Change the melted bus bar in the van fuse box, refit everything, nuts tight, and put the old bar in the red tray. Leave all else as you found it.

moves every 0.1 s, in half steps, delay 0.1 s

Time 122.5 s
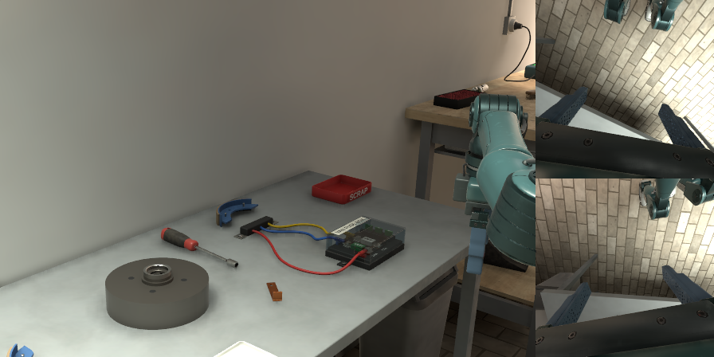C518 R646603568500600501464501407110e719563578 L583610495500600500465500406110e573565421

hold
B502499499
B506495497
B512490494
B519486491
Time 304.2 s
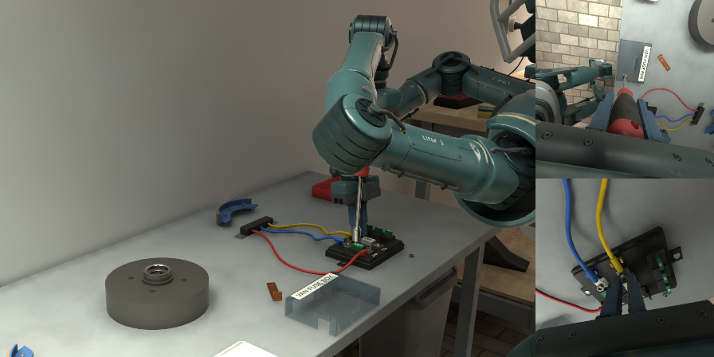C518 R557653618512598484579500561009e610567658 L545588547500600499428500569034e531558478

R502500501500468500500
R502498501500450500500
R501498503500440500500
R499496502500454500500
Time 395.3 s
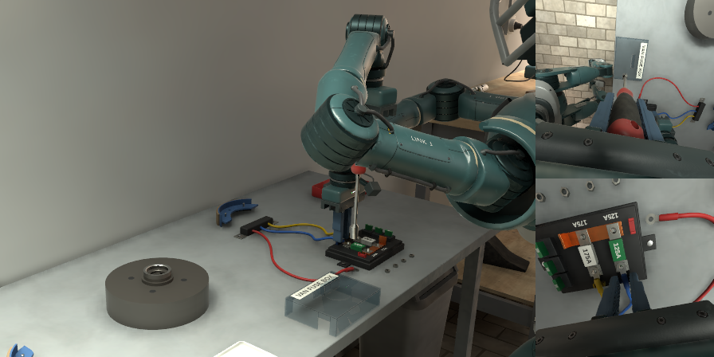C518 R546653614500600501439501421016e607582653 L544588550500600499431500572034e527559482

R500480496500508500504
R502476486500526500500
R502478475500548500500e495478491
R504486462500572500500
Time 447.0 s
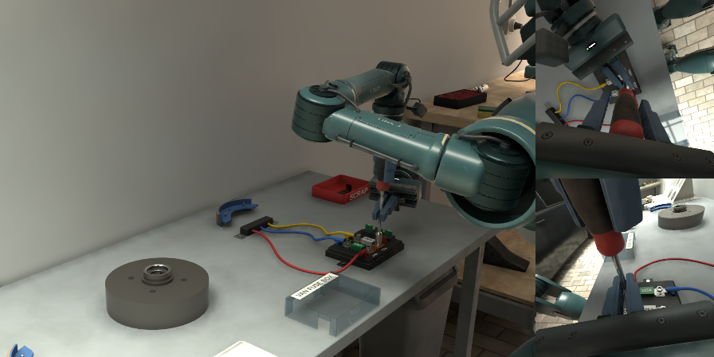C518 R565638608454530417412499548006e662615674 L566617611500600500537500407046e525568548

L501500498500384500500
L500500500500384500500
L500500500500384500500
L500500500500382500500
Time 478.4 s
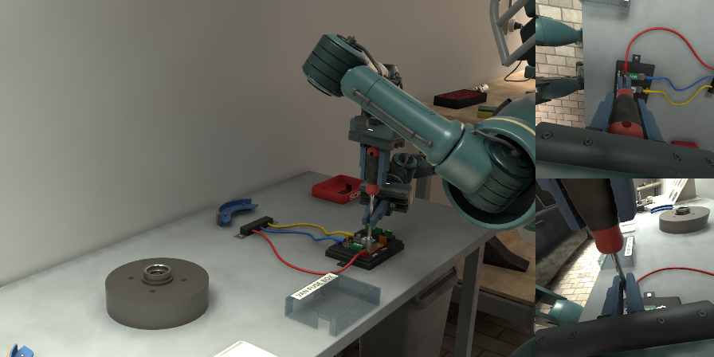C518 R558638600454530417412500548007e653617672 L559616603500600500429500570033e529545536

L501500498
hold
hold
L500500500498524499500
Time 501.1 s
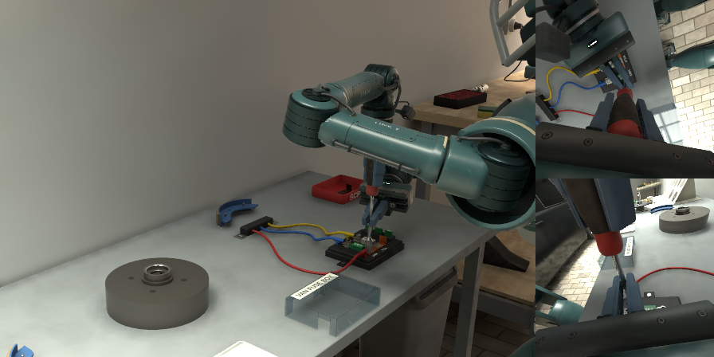C518 R558638600454530417413500548007e654617672 L559617602500600499523499403034e521567538

L500500500500568500500
L500500500500546500500
L500500500500538500500
L500500500500536500500
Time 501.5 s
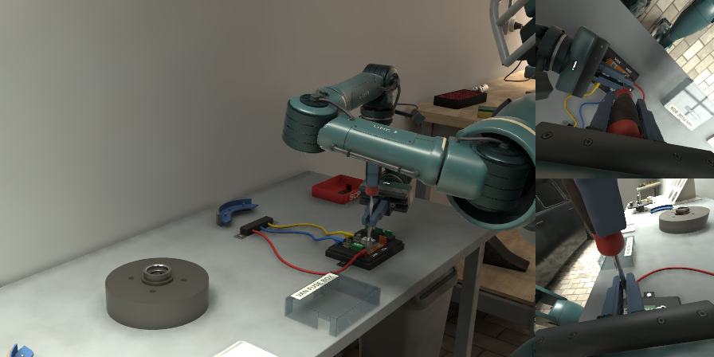C518 R558638600454530417413500549007e654617672 L559617602501600499480499402034e521570539

L500500500500536500500
L500500500500534500500
L500500500500534500500
L500500500500536500500e500498500
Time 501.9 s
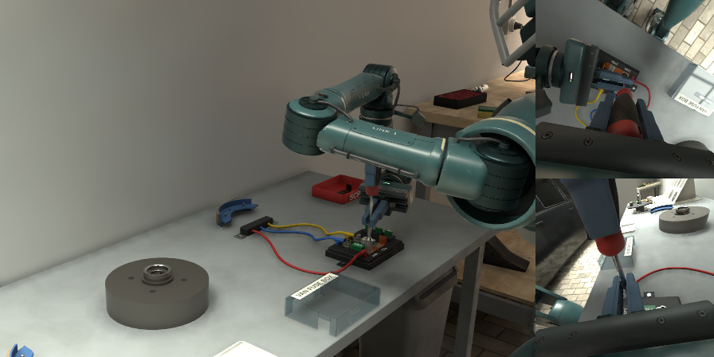C518 R558638600454530417413500549007e654617672 L559617602501600499459500409034e520571539

L502500501502536501500
R500500500 L500500500500498500500
hold
hold
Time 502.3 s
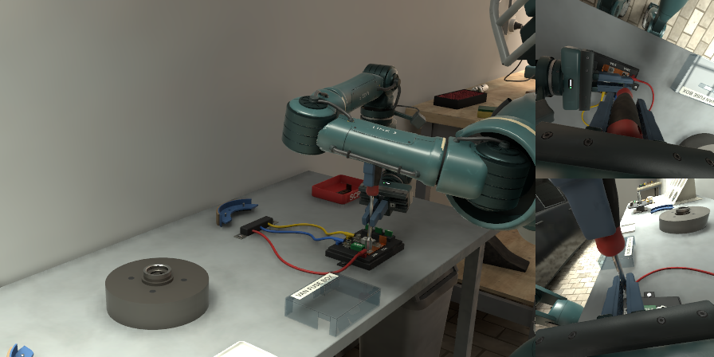C518 R558638600454530416412500548007e654617672 L559617603501600499451500413034e520571539

hold
hold
R500500500500500500517
hold
hold
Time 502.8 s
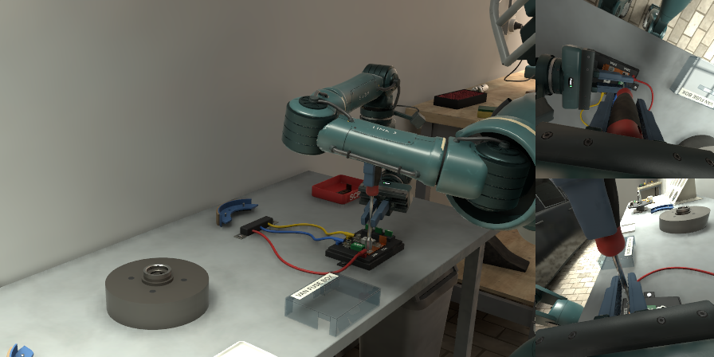C518 R558638600454530416412500548016e653617672 L559617603501600499452500412034e520571539

hold
hold
R503496508 L500494500
R510494517 L500488500
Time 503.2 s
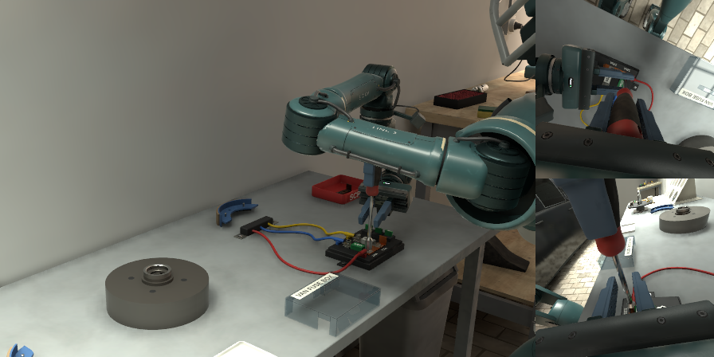C518 R558638600454530416412500548024e653617672 L559617602501600499452500412034e520571539

R516488533 L500480500
R518484547500500500518 L500474500
R503486558 L500476500
R480490565 L500482500500496500500
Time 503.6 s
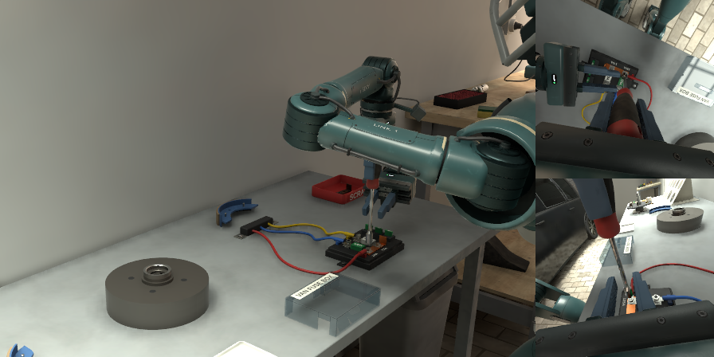C518 R561635609454530417412500548030e658615673 L559613602501600499452500412034e521569539

R467494555 L496490500501464498500
R466496537 L487496501502422496500
R478498521 L483500499502400495500
L483500499503398493500
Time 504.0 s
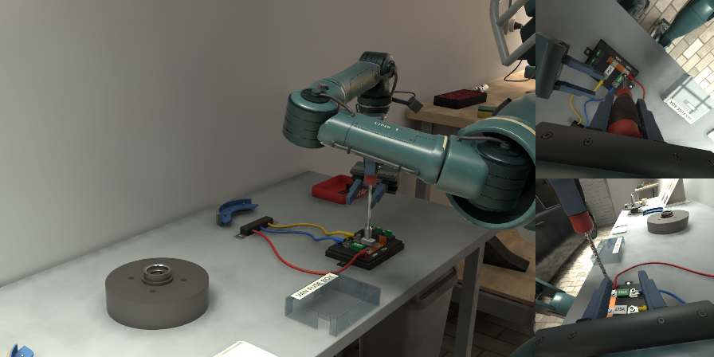C518 R555633620454530416412500548042e655615673 L557611603503600501489501401034e521567538

L484500502501396492500
L482500501498396490500e496492479
L482500501499396488500e497490477
L482498501499396488500e497490477
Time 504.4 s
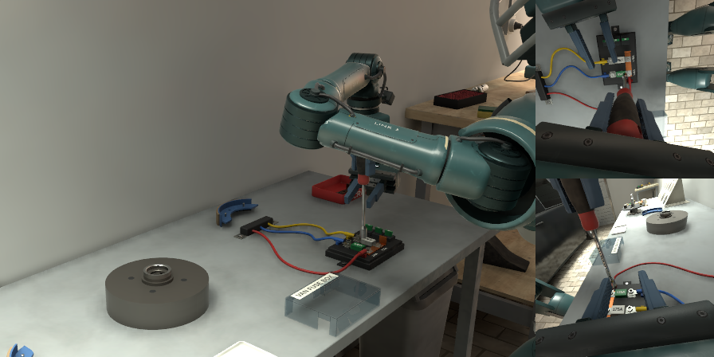C518 R554633620454530416412500548042e654615673 L553611603507600505563499422034e519566533

L482500501495398487500e499490482
L484500502493398486500
L483500504493398486500
L484500502491398485500
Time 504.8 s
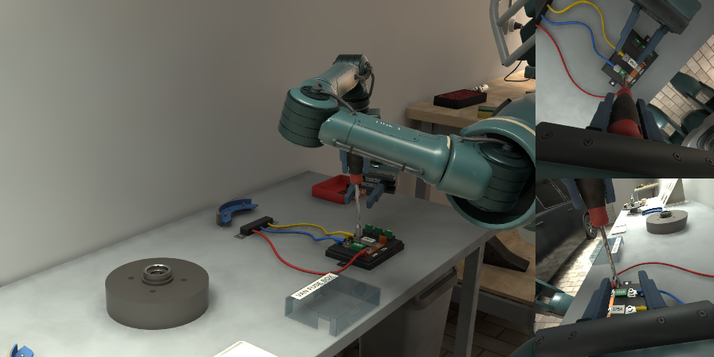C518 R554633620454530416412500548042e654615673 L550611603512599508599489490034e519565528

L482502501490396483500
L481500503490398483500
L483500504488398482500e502486486
L484500502486398483500
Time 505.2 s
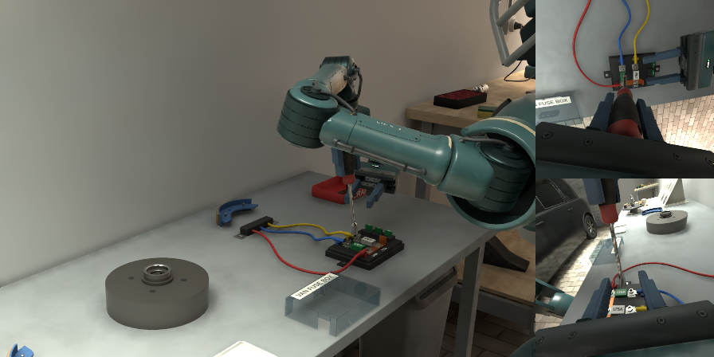C518 R554633620454530416412500548042e654615673 L546612603517598512575479563034e519564524

L484500502487398481500
L483502504487402481500
L488502501489434486500
L496500500496476494500
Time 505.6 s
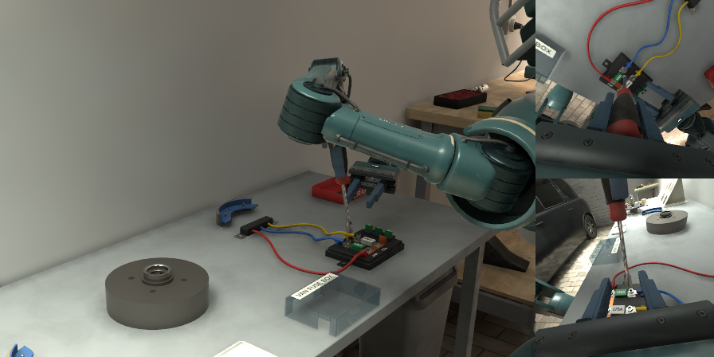C518 R554633620454530416412500548042e654615673 L542612604520597516510482598034e519561521

hold
L500498500500500500500
hold
hold
L501502498
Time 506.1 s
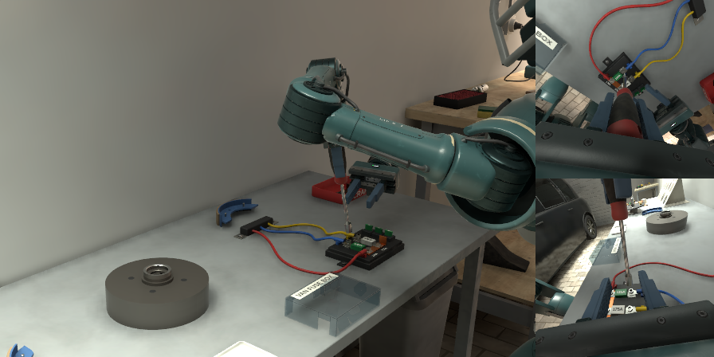C518 R554633620454530416412500548042e654615673 L542612604520597516504483598034e519561521

L501506498500498500500
L500512500
L500514500498498499500
L500512500498496499500
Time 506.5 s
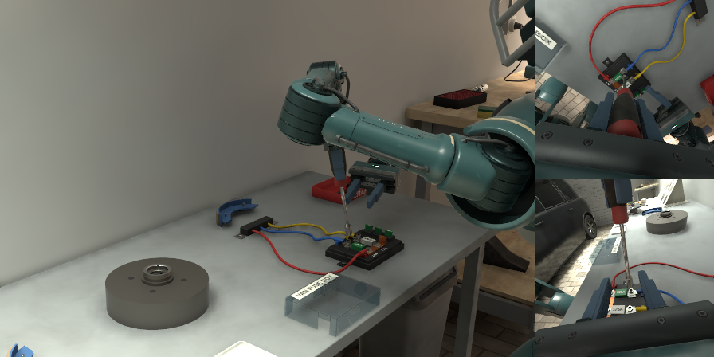C518 R554633620454530416412500548042e654615673 L542614604520597516503483599034e519562521

L500510500
L500508500
L500506500
L500506500
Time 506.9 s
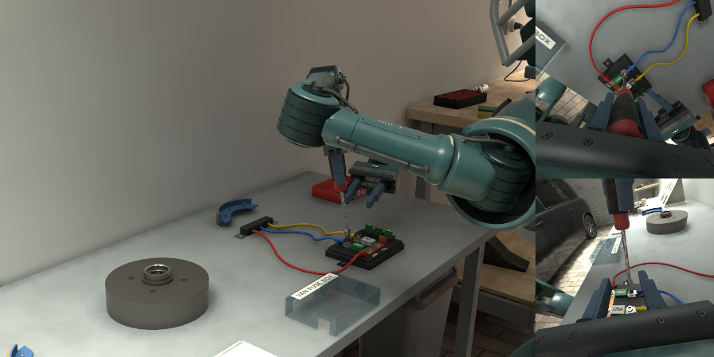C518 R554633620454530416412500548042e654615673 L542616604520597516502484599034e519563521

L500504500
L500504500
hold
R497502497 L502502501
